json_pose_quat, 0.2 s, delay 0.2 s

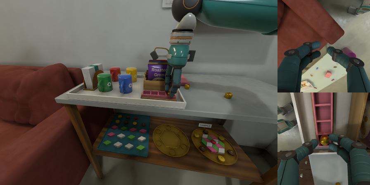R 436 -234 43, 0 1 -100, 90 -44 0, 22, tips 0 -20 146, 12 19 147, -12 19 147. L 419 401 206, 1 0 -100, -97 -24 -1, 13, tips 0 16 146, 12 -14 147, -12 -14 147. Base. Head -18 28. Camera 187 -28 193, 84 -27 -47, -31 -95 0
{"right": {"position": [0.436, -0.234, 0.043], "rotation": [0.003, -0.849, -0.528, -0.001], "gripper": 0.022, "thumb": [0.000, -0.020, 0.146], "index": [0.012, 0.019, 0.147], "middle": [-0.012, 0.019, 0.147]}, "left": {"position": [0.419, 0.401, 0.206], "rotation": [0.005, -0.787, 0.616, -0.003], "gripper": 0.013, "thumb": [0.000, 0.016, 0.146], "index": [0.012, -0.014, 0.147], "middle": [-0.012, -0.014, 0.147]}, "base": [0.000, 0.000, 0.000], "head": [-0.316, 0.489]}

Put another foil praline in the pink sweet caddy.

{"right": {"position": [0.436, -0.234, 0.064], "gripper": 0.023, "index": [0.012, 0.020, 0.147], "middle": [-0.012, 0.020, 0.147]}}
